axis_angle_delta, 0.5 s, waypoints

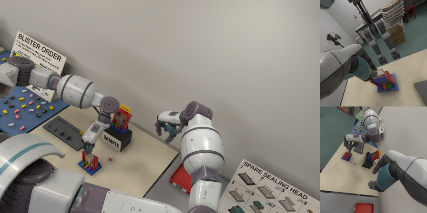R 616 -323 329, 1 0 -100, 27 96 0, 16, tips 22 32 153, 23 84 155, 9 54 92. L 461 -27 134, -11 0 -99, 98 16 -11, 0, tips 22 -48 153, 26 -65 155, 9 -56 78. Base. Camera -224 -643 1274, 69 30 -66, 53 -83 17

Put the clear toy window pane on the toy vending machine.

right position: 0.0 0.0 0.0; thumb: 0.0 -0.1 0.0; index: 0.0 0.0 0.0; middle: 0.0 0.0 0.0
left position: 0.1 0.0 -1.2; thumb: 0.2 -1.6 -0.5; index: 0.2 1.7 -0.7; middle: 0.0 0.0 0.0
base: 0.0 0.0 0.0
